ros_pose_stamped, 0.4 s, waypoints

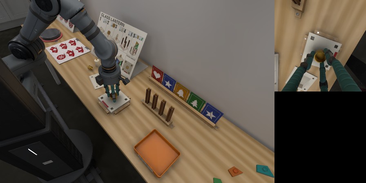R -43 -448 845, 0 0 -100, -99 12 0, 41. Base. Camera -571 -370 1490, 60 -25 -76, -36 -93 2
pose: {position: {x: -0.0435, y: -0.4484, z: 0.8455}, orientation: {x: -0.664, y: 0.747, z: -0.001, w: 0.002}}
gripper: {position: 0.0406}
base: {forward: 0.0000, left: 0.0000, turn_left: 0.000}

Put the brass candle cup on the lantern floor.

pose: {position: {x: -0.0436, y: -0.4483, z: 0.8429}, orientation: {x: -0.665, y: 0.747, z: 0.001, w: 0.005}}
gripper: {position: 0.0518}
base: {forward: 0.0000, left: -0.0002, turn_left: 0.000}
